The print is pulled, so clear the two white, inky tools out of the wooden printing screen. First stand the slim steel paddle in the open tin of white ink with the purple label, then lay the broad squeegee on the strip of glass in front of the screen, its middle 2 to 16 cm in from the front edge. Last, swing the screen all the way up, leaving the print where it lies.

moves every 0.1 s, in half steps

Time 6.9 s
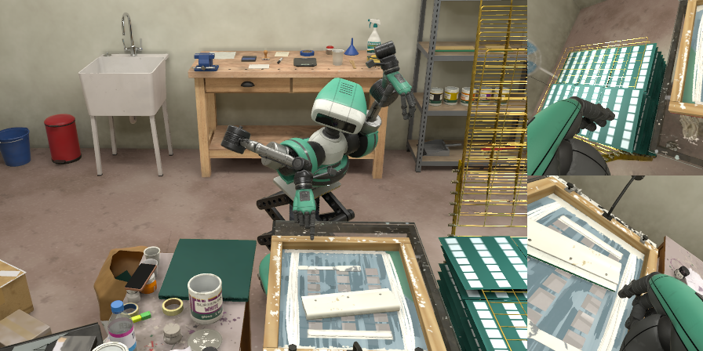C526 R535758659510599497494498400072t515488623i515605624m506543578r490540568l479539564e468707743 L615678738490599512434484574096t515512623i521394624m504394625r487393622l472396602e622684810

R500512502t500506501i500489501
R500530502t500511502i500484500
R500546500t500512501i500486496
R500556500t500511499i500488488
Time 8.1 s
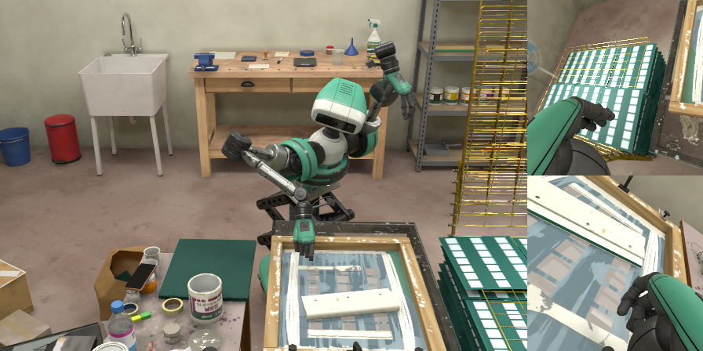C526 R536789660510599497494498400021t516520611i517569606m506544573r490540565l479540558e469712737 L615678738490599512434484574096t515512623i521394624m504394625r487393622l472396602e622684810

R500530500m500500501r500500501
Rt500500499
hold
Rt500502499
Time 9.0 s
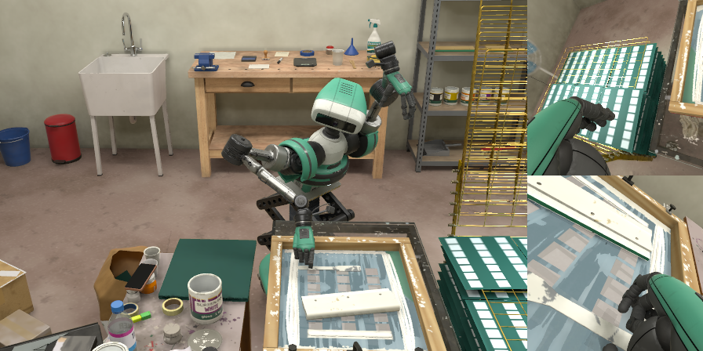C526 R535796659510599497494498400023t516520606i516574607m506544574r490540566l478539560e469715734 L615678738490599512434484574096t515512623i521394624m504394625r487393622l472396602e622684810

R500530500
R500516500
hold
R500502500
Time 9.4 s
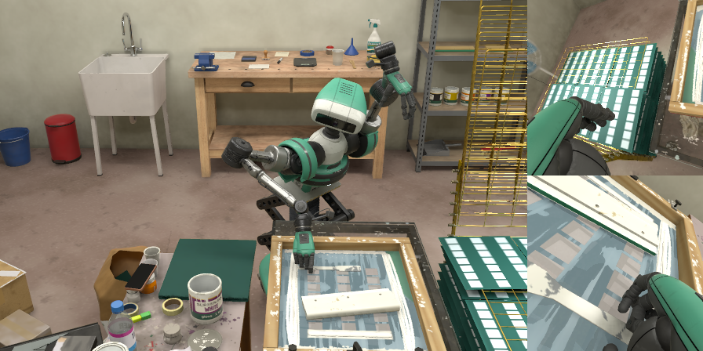C526 R535800659510599497495498400023t516520606i516574607m506544574r490540566l478539560e469716732 L615678738490599512434484574096t515512623i521394624m504394625r487393622l472396602e622684810

Rt500500501
hold
R498506500
R498510500
R500512500
hold
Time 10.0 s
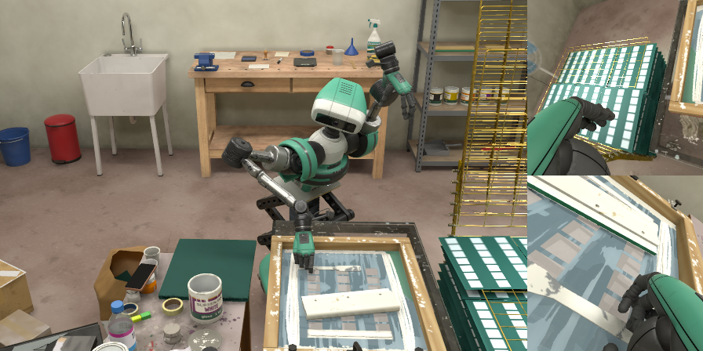C526 R535801660510599497495498400023t516521605i516574607m506544574r490540566l478539560e469717732 L615678739490599512434484574096t515512623i521394624m504394625r487393622l472396602e622684810

hold
Rt501499502
hold
R498508498
Rt501502502i500498501
Rt501504501i501495500
R500506500
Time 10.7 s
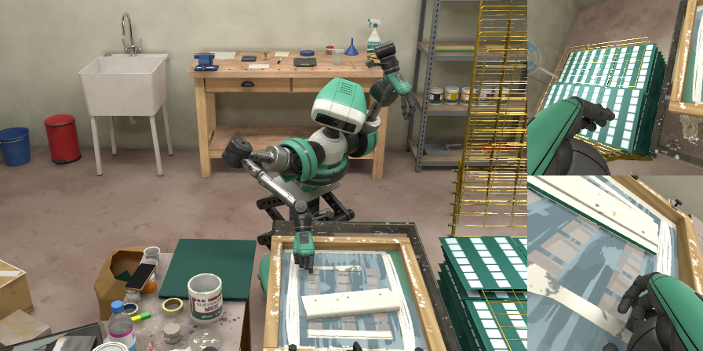C526 R535800660510599498495498400022t517521606i517572608m506544574r490540566l478539560e469717732 L615678738490599512434484574096t515512623i521394624m504394625r487393622l472396602e622684810

Ri501495500
Rt500504500i500495500
Ri500495500
Rt500503501i500495500
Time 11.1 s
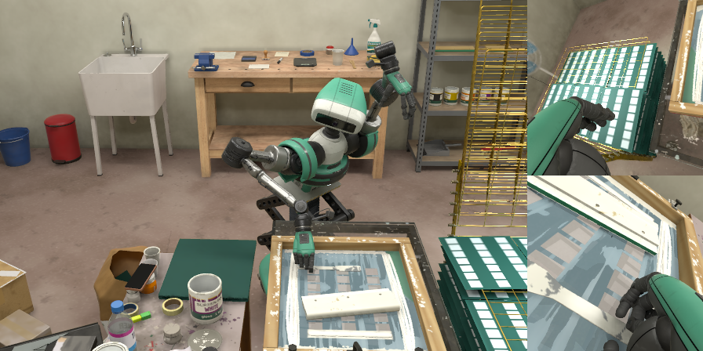C526 R535801660510599498495498400016t517524605i517566608m506543574r490540566l478539560e469717732 L615678738490599512434484574096t515512623i521394624m504394625r487393622l472396602e622684810

Rt501503501i501495500
Rt501504501i501495500
Rt501504501i501495500
Rt500500501i500499499
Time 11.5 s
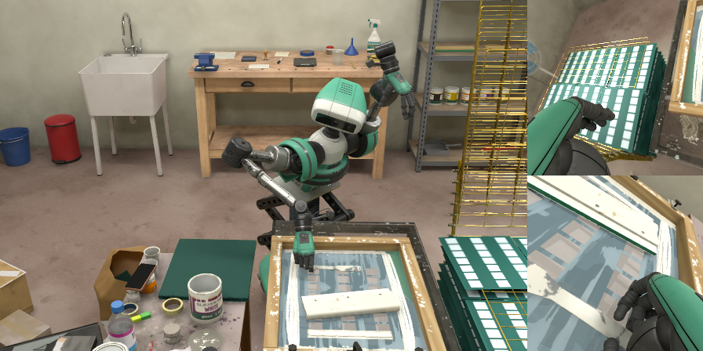C526 R535800660510599497495498400012t517526607i518562608m506543574r490540566l478539560e469716732 L615678738490599512434484574096t515512623i521394624m504394625r487393622l472396602e622684810

Rt500505498i501494497m500500499r500500499l500500498
Rt501510496i502490494m500500497r500500497l501500497
Rt501513495i502486493
Ri502486492m500500497r500500497l501501497
Rm500500497r500500497
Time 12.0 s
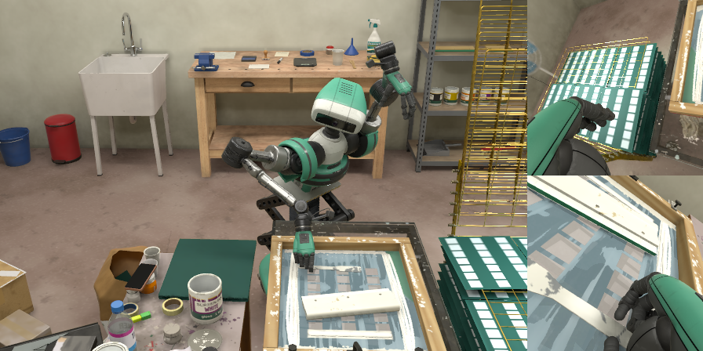C526 R535800660510599497495498400011t517528607i518563609m506544571r490540563l479540556e469716732 L615678738490599512434484574096t515512623i521394624m504394625r487393622l472396602e622684810

Rm500500497l501500498
Rm500500497r500500497l500500498
hold
Rm500500497r500501497l500500498
R500496498
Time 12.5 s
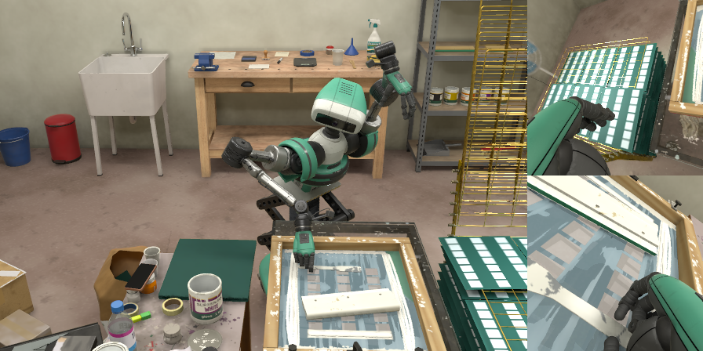C526 R535800660510599497495498400011t517528607i518563609m506544567r490540559l479540554e469716732 L615678738490599512434484574096t515512623i521394624m504394625r487393622l472396602e622684810

R500482498m500500497r500501498l500501498
R502468500
R504456501498500502500m500501498r500501498
R509444502500500508500
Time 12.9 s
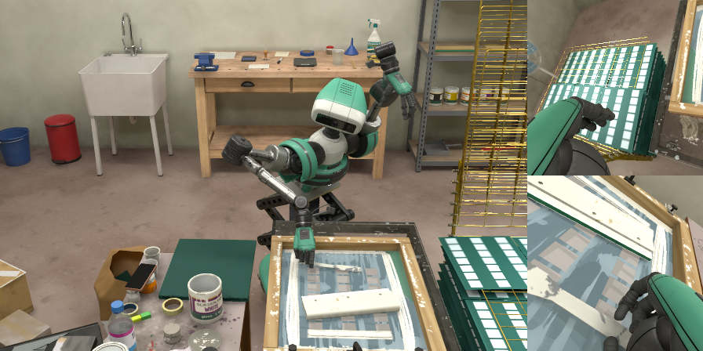C526 R536795659509600497495498400011t518527608i518563609m506544564r490541557l478541552e469714734 L615678738490599512435484574096t515512623i521394624m504394625r487393622l472396602e622684809

R513432501501500512500t500512493m500501499l500501499e504494501
R514426499501500514500r499501499
R516426499502500518500
R516432501503500524500
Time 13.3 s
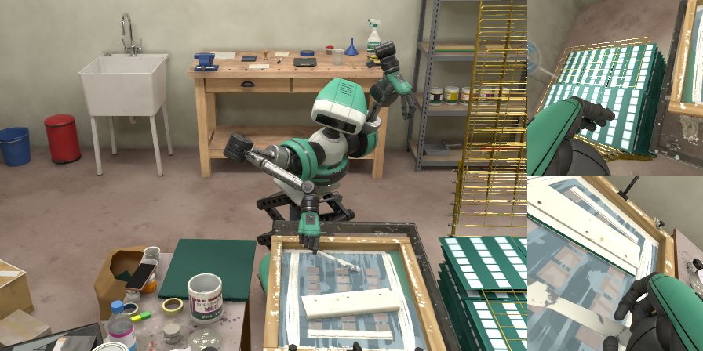C526 R538779659499600498495498400011t518528607i518563608m506545563r490542556l478542551e471712734 L615678738490599512435484574096t515512623i521394624m504394625r487393622l472396602e622685809

R516440501502500528500
R514448499501500533500
R514454499501500535500
R516456501503500534500
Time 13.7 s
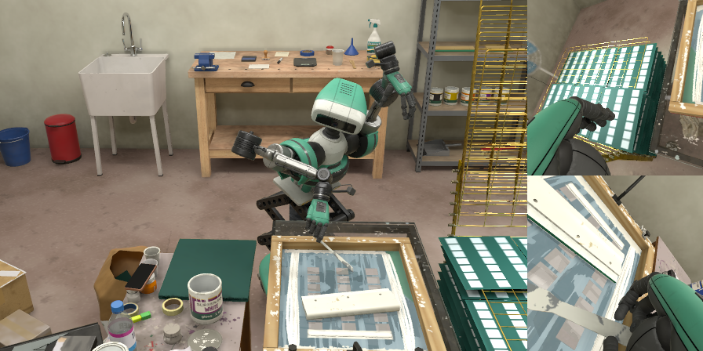C526 R540768659475597499495498400011t518528607i518563608m506545563r490543556l478542551e480706728 L615678738490599512434484574096t515512623i521394624m504394625r487393622l472396602e622685809

R516456501503500534500
R516456501501500535500
R515456501501500533500e560468492
R512452499501500533500e550482487
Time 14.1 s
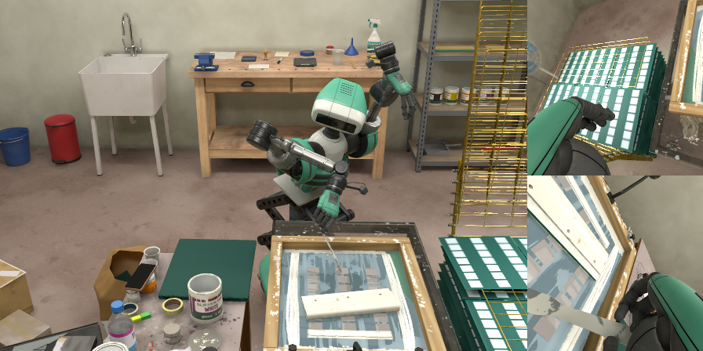C526 R543758659452588500495498400011t518528607i518563608m506545563r490543556l478542551e494697726 L615678738490599512434484574096t515512623i521394624m504394625r487393622l472396602e622684809

R505448497501500533500e542492485
R485440489500500529500e521498492
R463432477499498525500e501496504
R442428467498498521500e486494513
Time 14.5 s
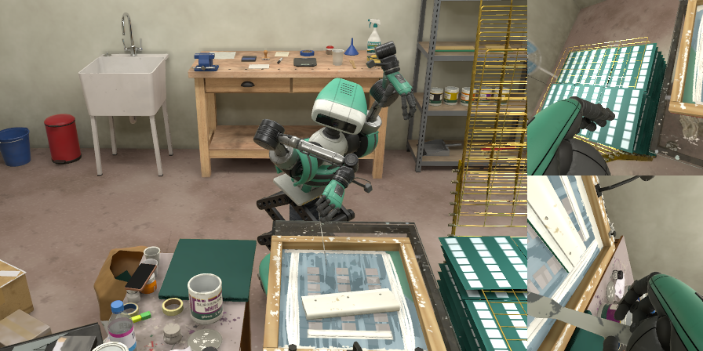C526 R539745656434575500497498400011t518528607i518563608m506545563r490543556l478542551e499695725 L615678738490599512434484574096t515512623i521394624m504394625r487393622l472396602e622685809

R431426463497500517500
R426432460497500515500
R424438457497498515500
R417448454495498517500
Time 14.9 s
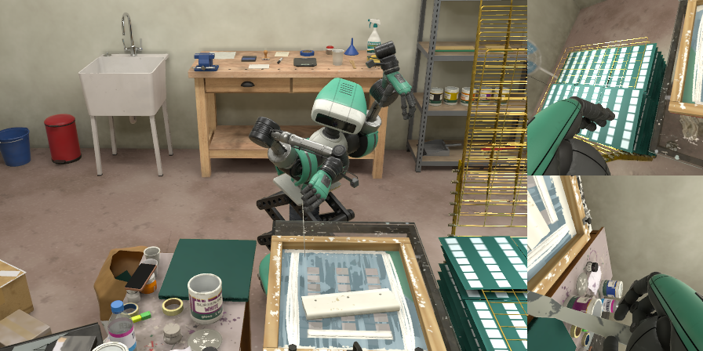C526 R523730648426567499498496400011t518528607i518563608m506545563r490543556l478542551e495695728 L615678738490599512434484574096t515512623i521394624m504394625r487393622l472396602e622684810

R412460451495498517500
R409474447495498515500
R407486448495498515500
R405492448497498517500e473522496
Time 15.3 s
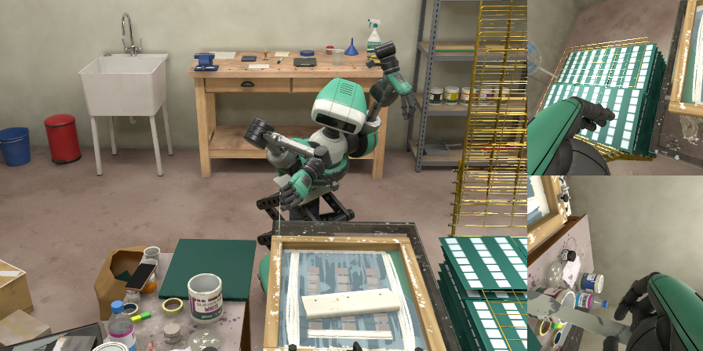C526 R504724636419558496499493400011t518528607i518563608m506545563r490543556l478542551e490697729 L615678738490599512435484574096t515512623i521394624m504394625r487393622l472396602e622684810

R405494446497498517500e478520494
R405496446495498515500e487512497
R407494446495496515500
R407494446495496517500t499512493i503486493
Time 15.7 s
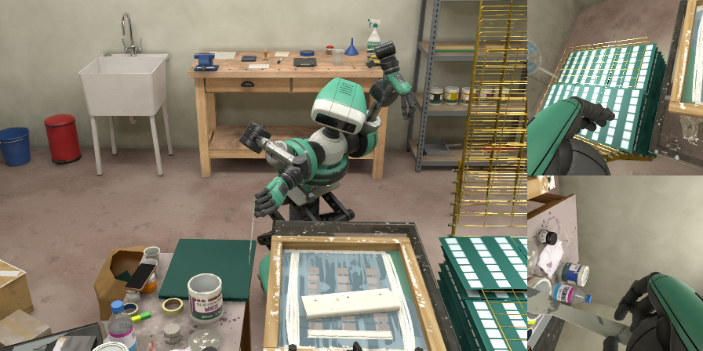C526 R483722625413548494502491400011t518528607i518563608m506545563r490543556l478542551e487700728 L615678738490599512434484574096t515512623i521394624m504394625r487393622l472396602e622684810

R407496446495498517500
R407496446495498515500
R407494446497496515500
R412496449497496515500e501532473
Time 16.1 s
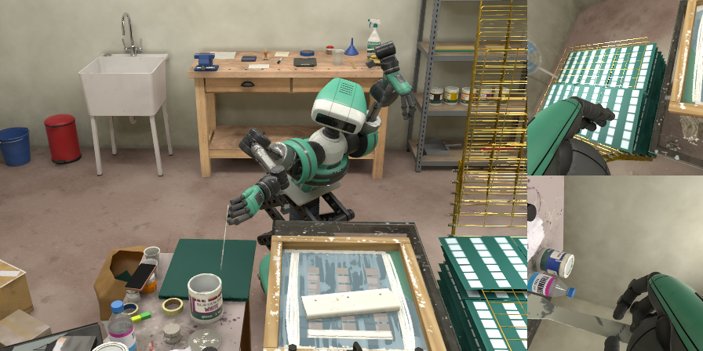C526 R462721613408537493504490401011t517528607i519563609m506545563r490543556l478542551e487705724 L615678738490599512434484574096t515512623i521394624m504394625r487393622l472396602e622684810

R421496453495498513500e504534471
R439498462496498511500
R457496472498498509500
R479498486
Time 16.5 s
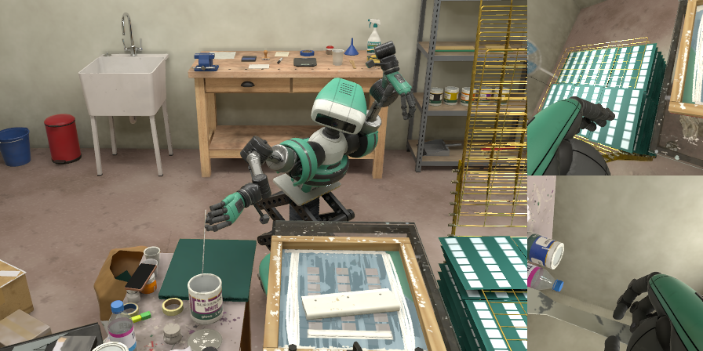C526 R448720605405530492505489401011t517528607i519564609m506545563r490543556l478542551e488710718 L615678738490599512434484574096t515512623i521394624m504394625r487393622l472396602e622684810

hold
R502498500498498500500
hold
hold
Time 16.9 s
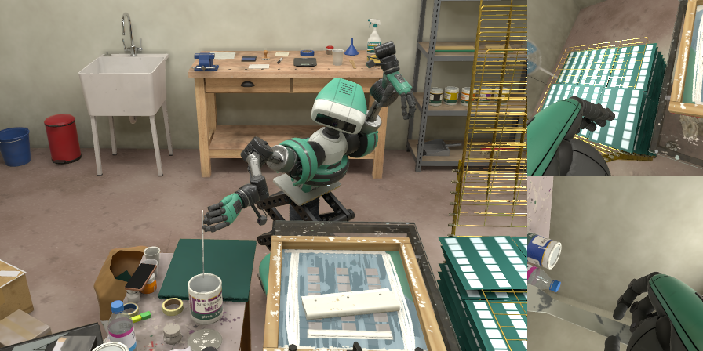C526 R447720605405529490506488401011t517529607i519564609m506545563r490543556l478542551e488711718 L615678738490599512434484574096t515512623i521394624m504394625r487393622l472396602e622684810

R502518502
R507540503
R511562502
R511576504e497504496
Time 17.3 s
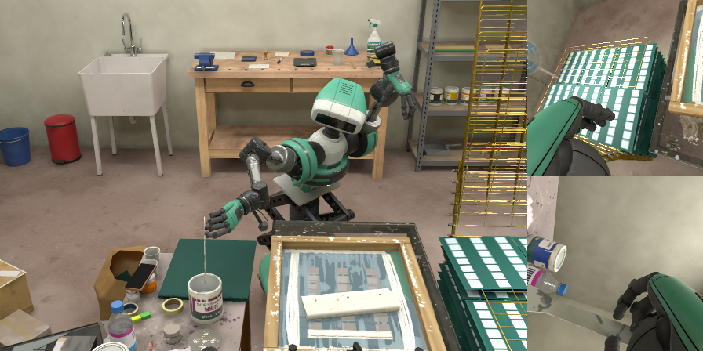C526 R448728605405529490507488401011t517529607i519564609m506545563r490543556l478542551e487712718 L615678738490599512434484574096t515512623i521394624m504394625r487393622l472396602e622684810

R511582504e501504496
R513578503
R511570504
R509560502
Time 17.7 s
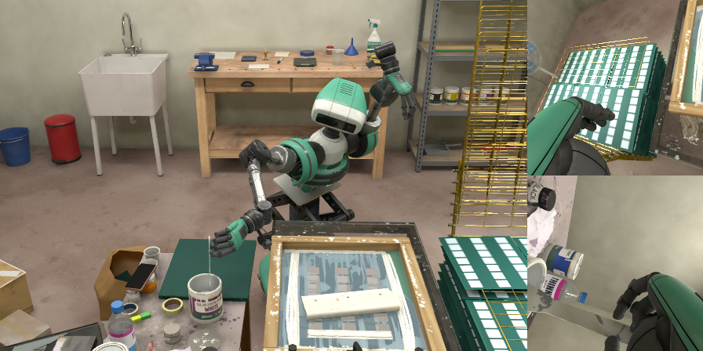C526 R451745605405529490507488401011t517529607i519564609m506545563r490543556l478542551e487714717 L615678738490599512434484574096t515512623i521394624m504394625r487393622l472396602e622684810

R509548502
R510540500
R518532498
R526526499
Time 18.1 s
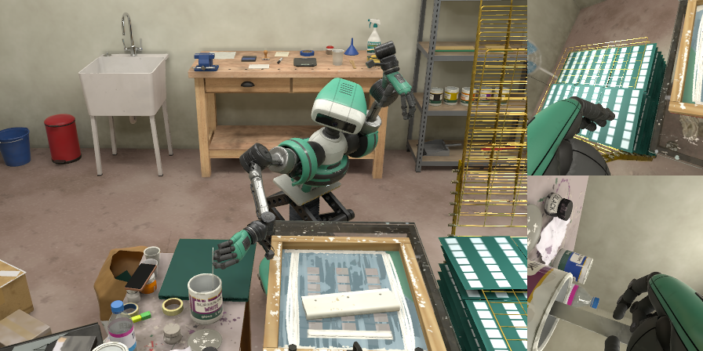C526 R453754605405529490506488401011t517529607i519564609m506545563r490543556l478542551e488716715 L615678738490599512434484574096t515512623i521394624m504394625r487393622l472396602e622684810

R534518497
R532512497
R520504498
hold
